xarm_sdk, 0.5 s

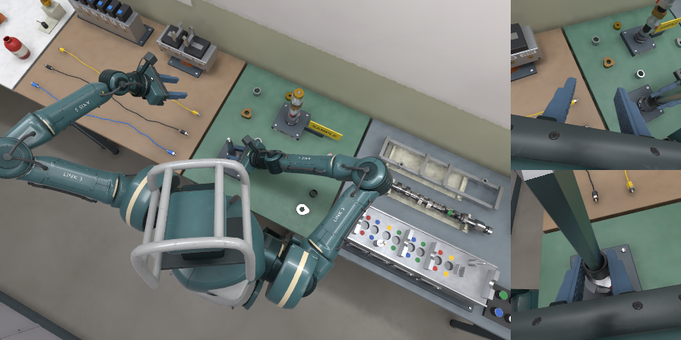R 323 124 101, 0 79 -61, 100 0 0, 28. L 387 333 288, 58 -39 -71, -56 -83 -1, 51. Base. Camera 35 -111 1162, 24 12 -96, 45 -89 0
right.set_servo_cartesian([323.0, 124.4, 101.2, 179.9, -52.1, 89.9])
right.set_gripper_position(218)
left.set_servo_cartesian([387.2, 333.5, 288.0, -179.4, -44.6, -34.6])
left.set_gripper_position(392)
base.move(0.0, 0.0, 0.0)

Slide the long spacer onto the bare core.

right.set_servo_cartesian([323.0, 124.4, 99.2, 179.9, -52.1, 89.9])
right.set_gripper_position(342)
left.set_servo_cartesian([387.6, 333.8, 287.8, -179.5, -44.6, -34.6])
base.move(-0.1, 0.0, 0.0)
